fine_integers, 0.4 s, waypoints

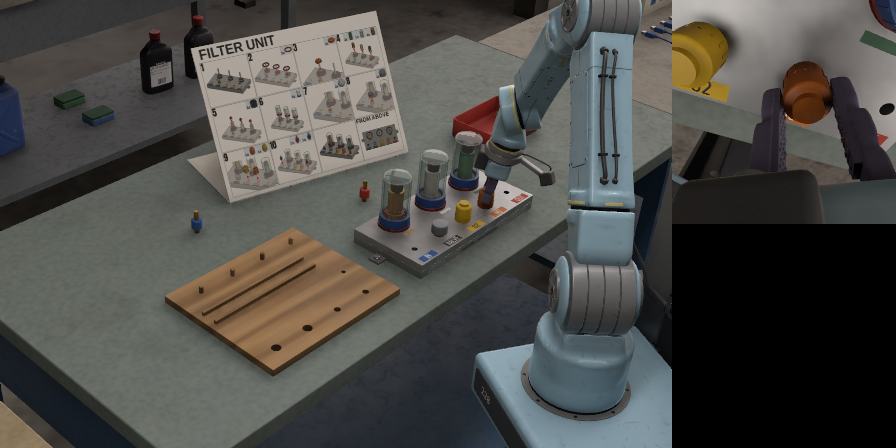R 16 -454 910, 16 -10 -98, -47 -88 1, 29. Base. Camera 802 1040 1918, -26 -80 -55, -96 29 4
1623,-45395,91032,29800,-7398,2846,2864,0,0,0

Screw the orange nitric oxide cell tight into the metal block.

2043,-45744,90982,27689,-12541,2610,2044,-15,-8,2
